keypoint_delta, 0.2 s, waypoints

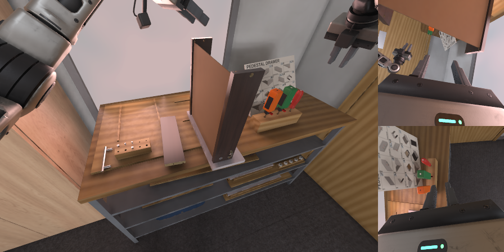R 473 148 481, 35 89 30, 53 8 -84, 22. L 23 41 494, 73 54 42, -50 0 87, 55. Base. Camera 541, 0 66 75, 100 0 0

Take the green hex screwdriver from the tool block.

R515545516504508481495505476 L500500500 B500500500
